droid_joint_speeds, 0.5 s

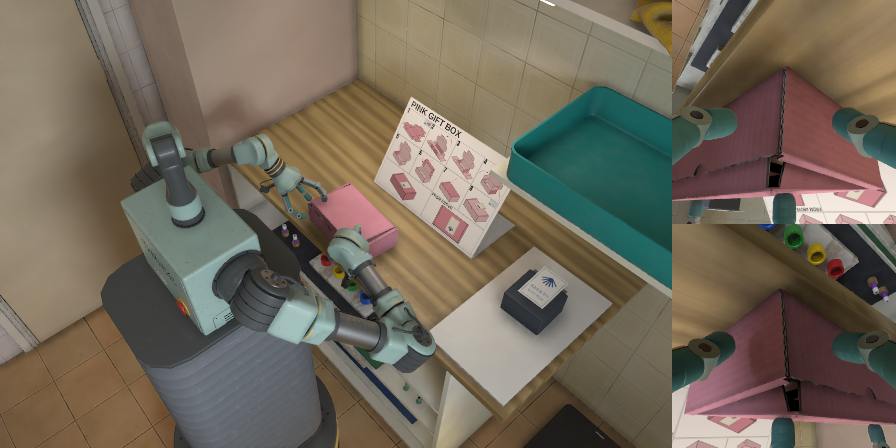R joints 47 34 -70 131 63 -95 15, 426 -35 872, 42 41 -81, -23 91 34, 75, tips 0 -45 146, 38 22 146, -42 23 146. L joints 23 50 -31 125 86 -86 -36, 443 190 873, 35 -48 -81, 39 86 -34, 75, tips 0 44 146, 38 -22 146, -42 -24 147. Torso joints 387. Base. Camera -220 -846 2191, 38 53 -76, 78 -63 -5

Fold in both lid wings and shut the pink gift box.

[-0.04, 0.01, -0.01, -0.03, -0.05, 0.06, -0.06, 0.48, 0.000, 0.000, 0.000, 0.000, 0.000, 0.000, 0.008, -0.002, 0.001, -0.04, -0.03, 0.02, -0.03, -0.02, -0.01, -0.05, 0.49, 0.000, 0.000, 0.000, 0.000, 0.000, 0.000, 0.004, 0.002, -0.001, 0.000, 0.000, 0.000, 0.000]
